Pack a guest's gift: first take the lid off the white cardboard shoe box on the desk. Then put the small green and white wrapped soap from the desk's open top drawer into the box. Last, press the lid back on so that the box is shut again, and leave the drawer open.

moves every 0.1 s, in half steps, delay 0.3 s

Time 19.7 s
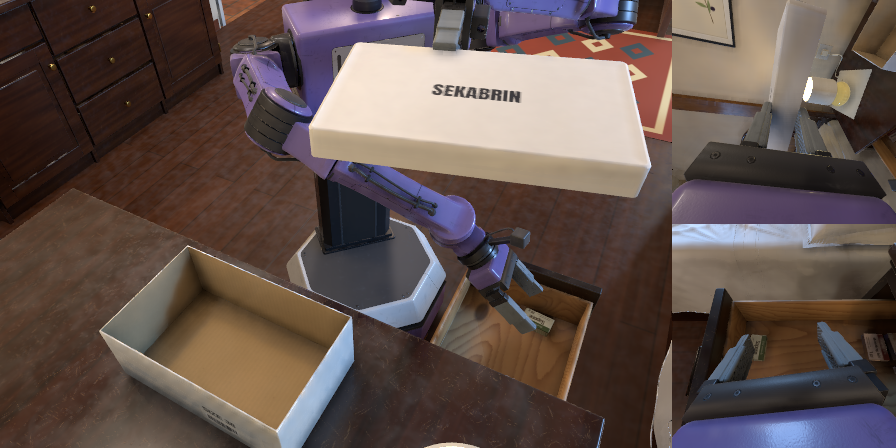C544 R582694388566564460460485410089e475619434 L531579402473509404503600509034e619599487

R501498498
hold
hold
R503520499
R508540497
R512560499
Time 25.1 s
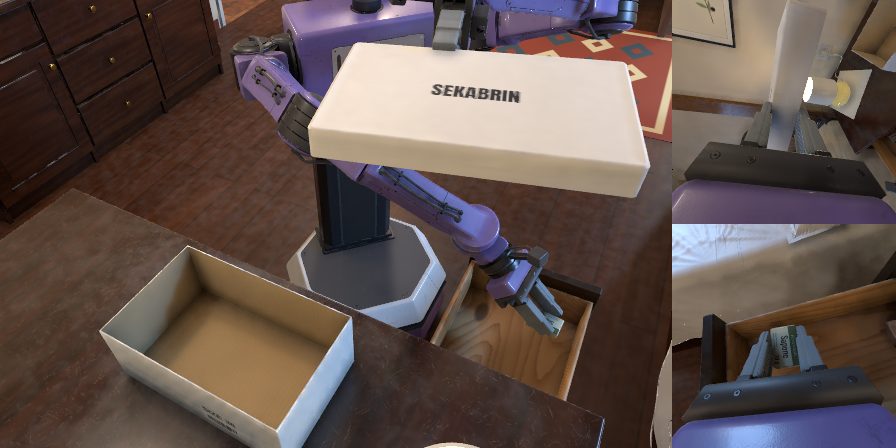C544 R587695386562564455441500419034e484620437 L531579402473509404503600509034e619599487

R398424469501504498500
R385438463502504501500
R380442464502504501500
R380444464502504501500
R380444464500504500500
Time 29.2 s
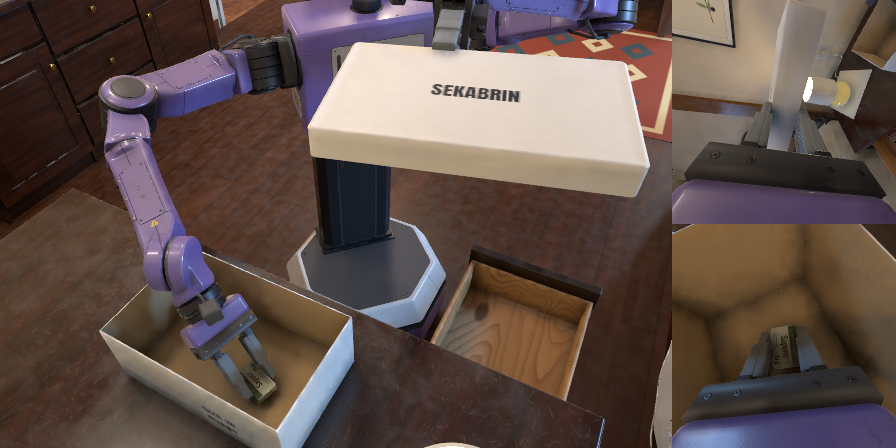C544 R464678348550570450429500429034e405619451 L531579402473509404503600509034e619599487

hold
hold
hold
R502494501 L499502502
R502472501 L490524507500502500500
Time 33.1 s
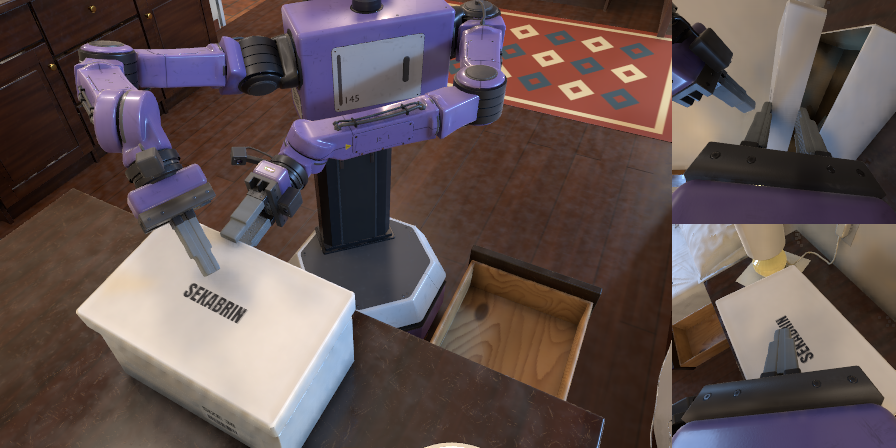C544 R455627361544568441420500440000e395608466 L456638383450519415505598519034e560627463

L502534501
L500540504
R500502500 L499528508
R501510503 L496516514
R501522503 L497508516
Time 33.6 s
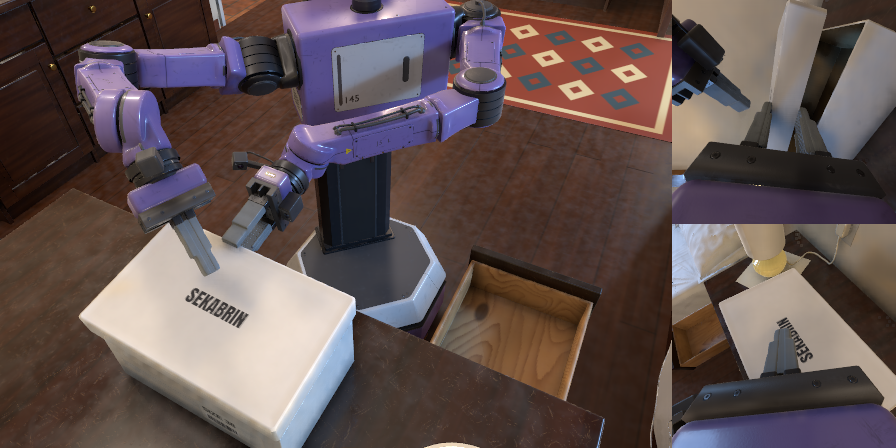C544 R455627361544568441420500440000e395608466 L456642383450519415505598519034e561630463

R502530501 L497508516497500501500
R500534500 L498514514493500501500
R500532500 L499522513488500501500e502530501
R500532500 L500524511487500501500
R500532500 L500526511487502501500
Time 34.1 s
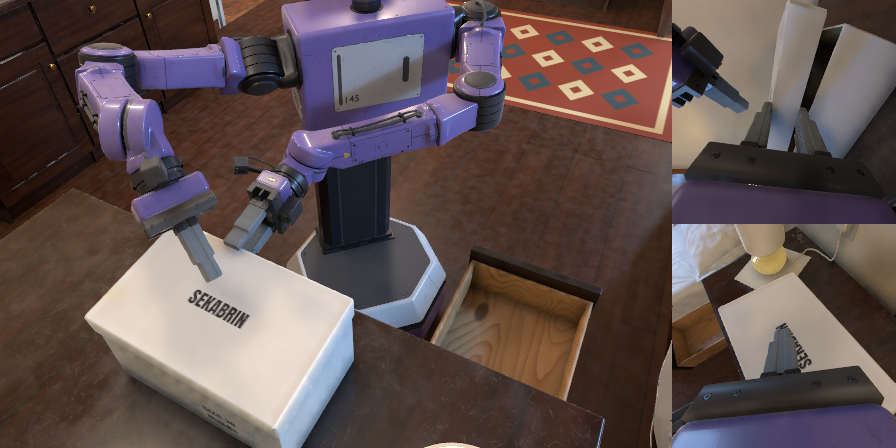C544 R455632361544568441420500440000e394610467 L456646386450517415504598517034e561631463

R500530500 L500524509487502501500
R500520500 L499516506
L500508504496500500500
hold
hold
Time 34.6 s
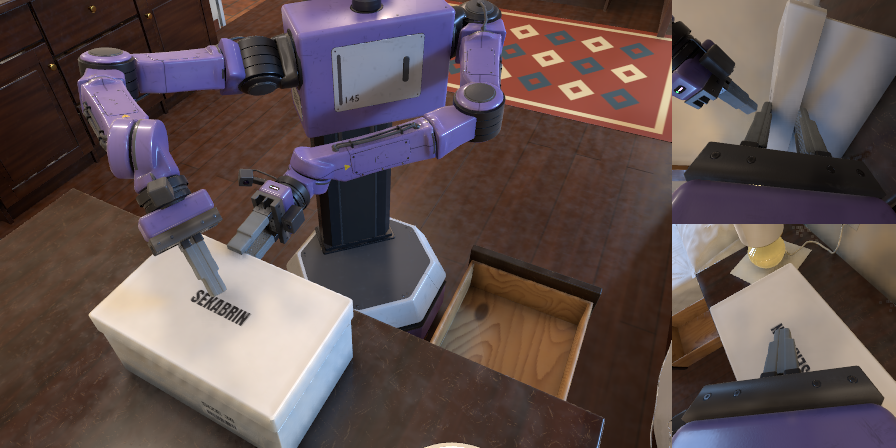C544 R455638361544568441420500440000e393612467 L456651388450509414504600508034e562637464

hold
R500514500 L500512500
R500528500 L500524500
R499542502 L500532500
R500542500 L500532500
R502538501
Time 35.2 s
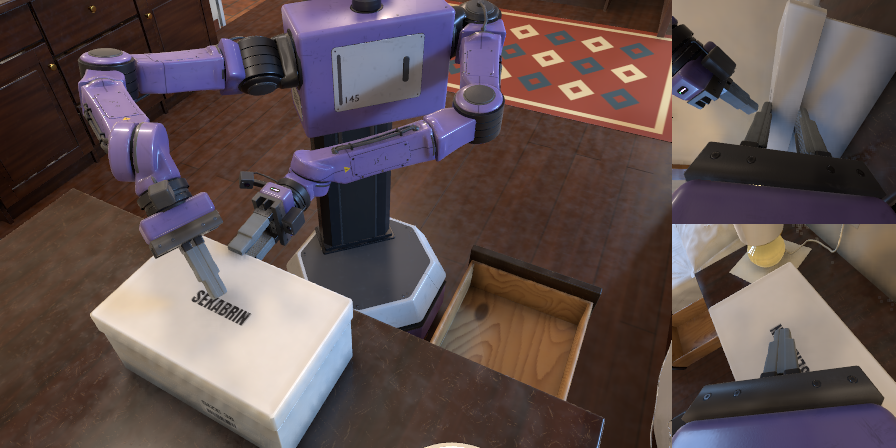C544 R455640361544568441420500440000e393613467 L455652388450508414504600507034e561639464

R502532501 L501510503
R501528503
R500524500 L500504500
R500520500
R500518500
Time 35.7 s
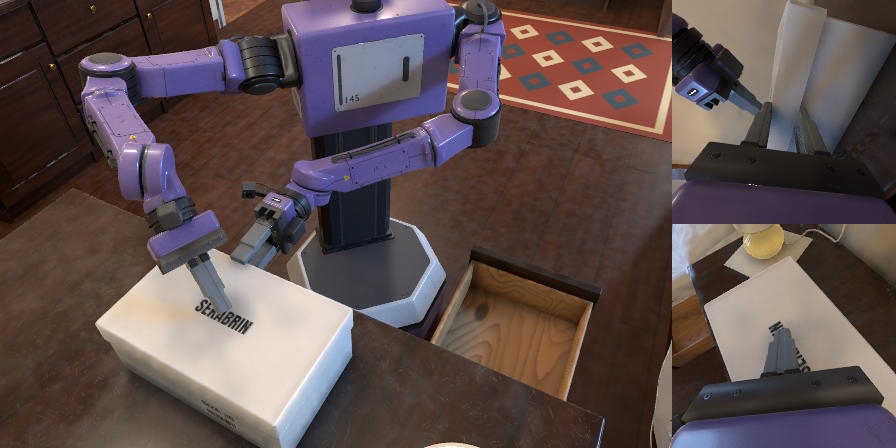C544 R455648361544568441420500440000e392615467 L455657388450508414504600507034e561641464

R498518499
hold
hold
hold
R498496499
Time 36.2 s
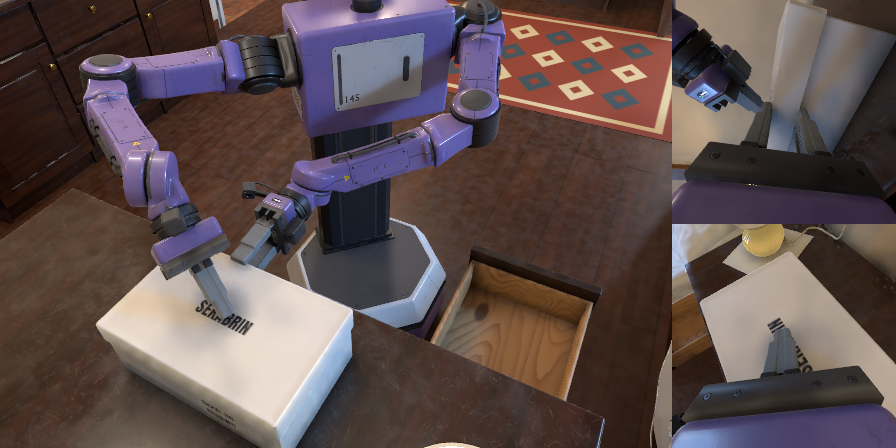C544 R455650361544567440420500440000e392616468 L455657388450508414504600507034e561641464

R497472503504500502523
R486442516 L500498500
R474418534500500500537 L500494500
R460414554 L500492500
R454418563500500500529 L500488500
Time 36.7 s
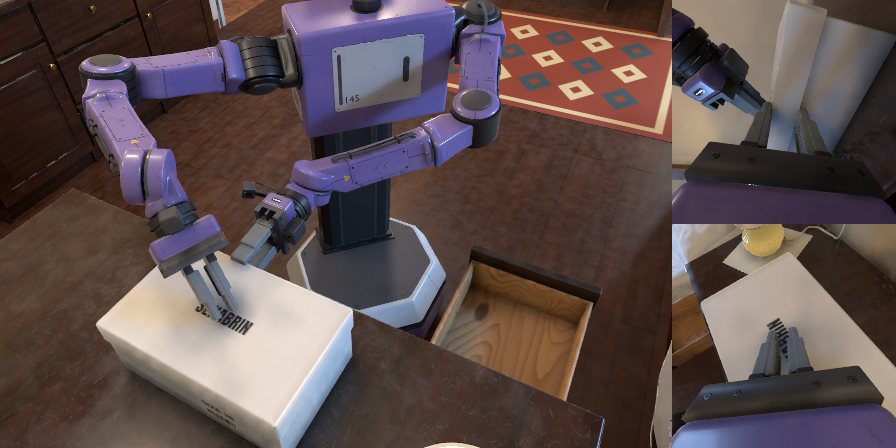C544 R455648361544568441420500440023e392616468 L455657388450508414504600507034e561641464

R453420566
R456426564502500501513
R463438553
R473456540
R486474522
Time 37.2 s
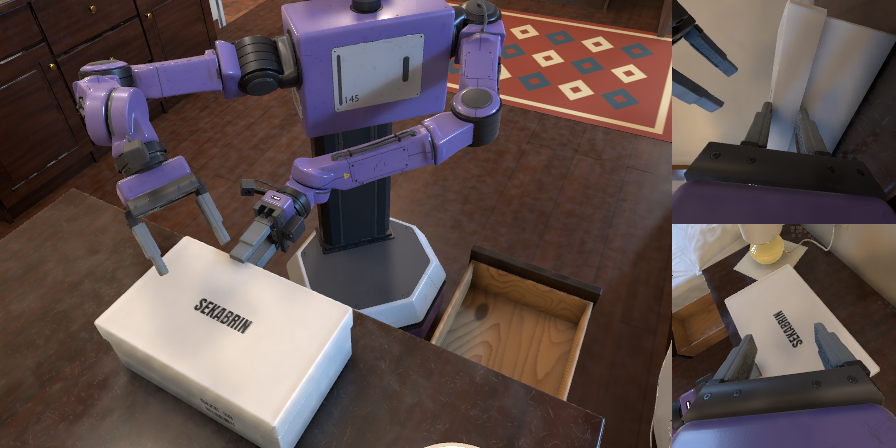C544 R445628375544568441420500440094e387623477 L455656388450509414504600508034e561640464

hold
R499496502
hold
hold
hold
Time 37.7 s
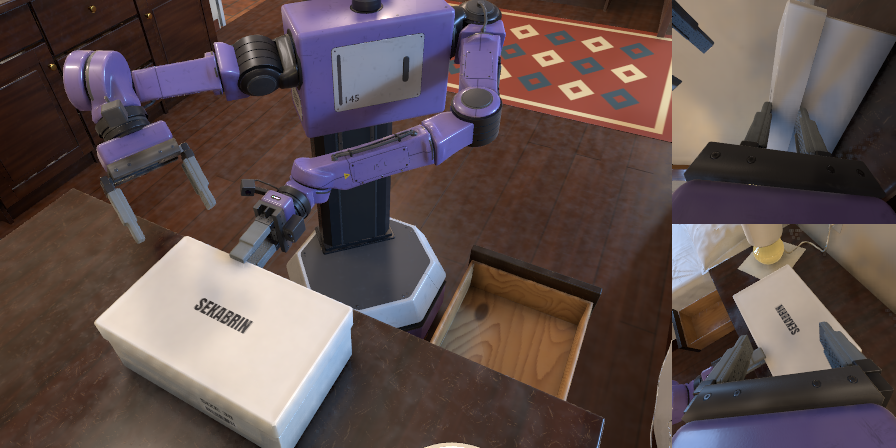C544 R441622380544568441420500440094e386625479 L455656388450509414504600508034e561640464

hold
L501498503
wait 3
L502502501
L502506501
L500508500
L500508500498500499522
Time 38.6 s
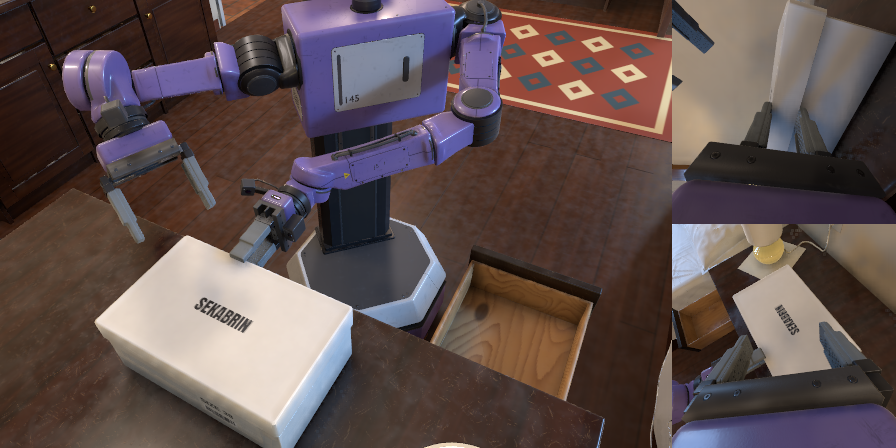C544 R441622380544568441420500440094e386625479 L455656388450509414504600508034e561640464

hold
hold
hold
L503500503
L514500522
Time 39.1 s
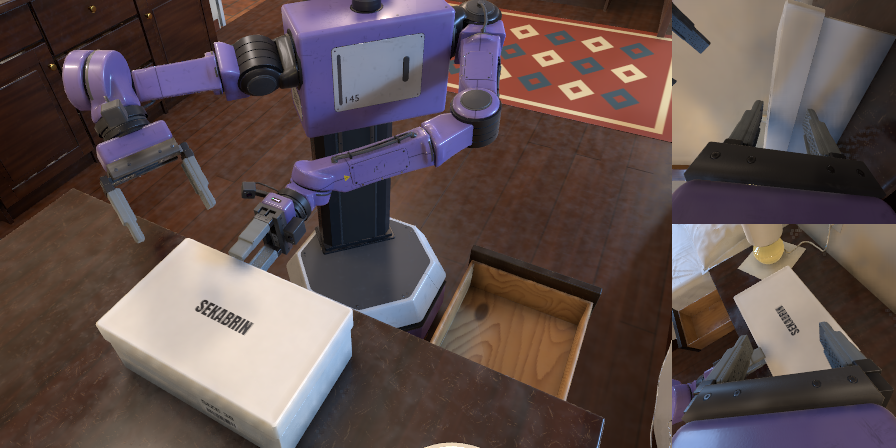C544 R441622380544568441420500440094e386625479 L455657388450508414505600507056e561640464

L526496545500500500524
L541484569e559492491
L548470583500500500520e571480493
L544466577
L535470559
L518482532
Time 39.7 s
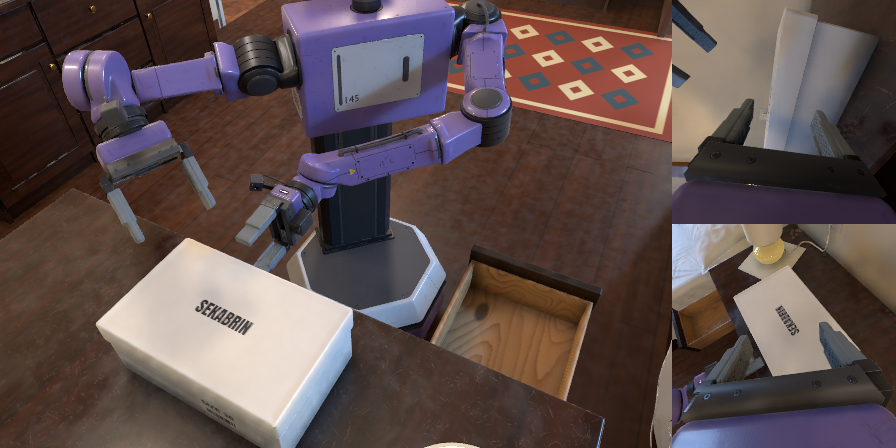C544 R441622380544568441420500440094e386625479 L460656397450508414505600507093e571639463

hold
L501498503
hold
hold
hold
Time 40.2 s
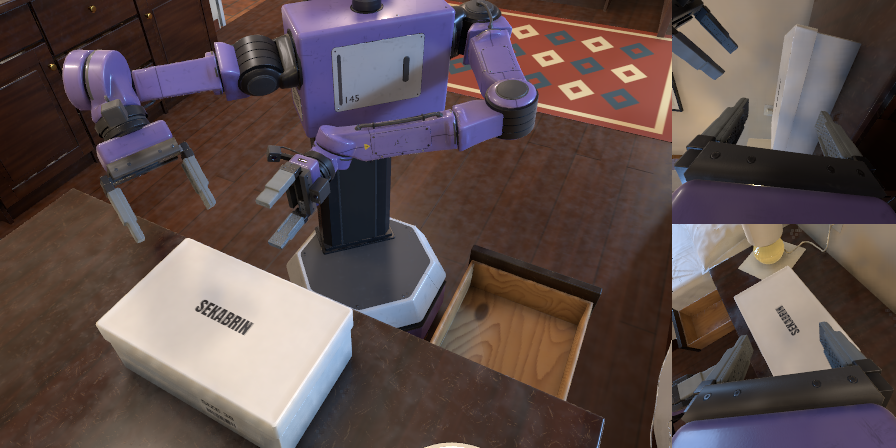C544 R441622380544568441420500440094e386625479 L466651407450509414504600507094e576635463

hold
hold
hold
hold
hold
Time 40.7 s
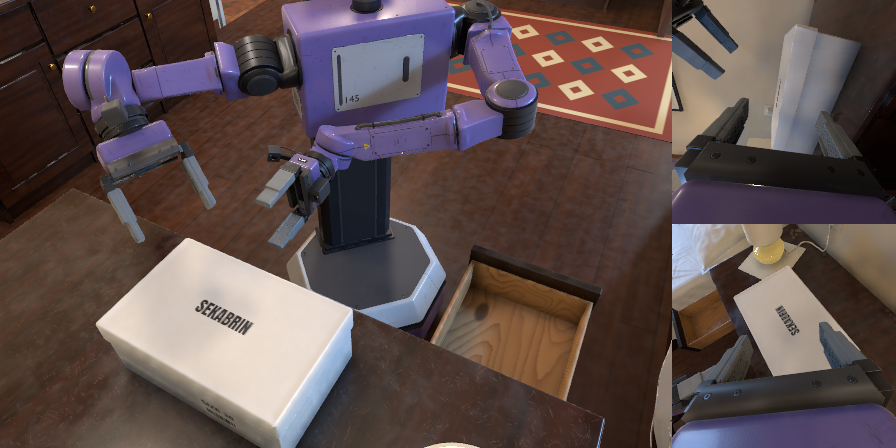C544 R441622380544568441420500440094e386625479 L466651407450508414504600507094e576635463

hold
hold
hold
hold
hold
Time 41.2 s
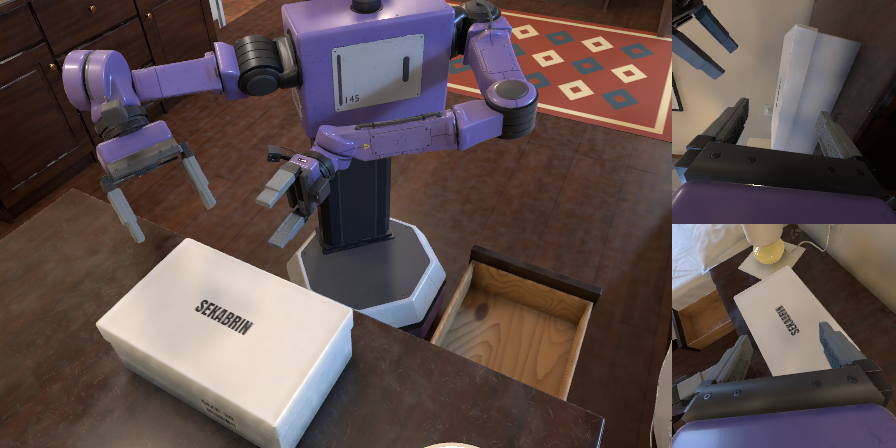C544 R441622380544568441420500440094e386625479 L466651407450508414505600507094e576635463

done
